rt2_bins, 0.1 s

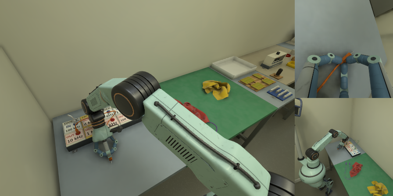R 474 26 7, -53 27 -81, 4 96 29, 10, tips 0 -14 132, 12 7 132, -10 6 133. Base. Camera 136 206 671, 43 -62 -66, -81 -58 1

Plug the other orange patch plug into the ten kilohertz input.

0 128 128 127 128 128 128 255 128 128 128 128 128 128 128 128 128 128 128 128
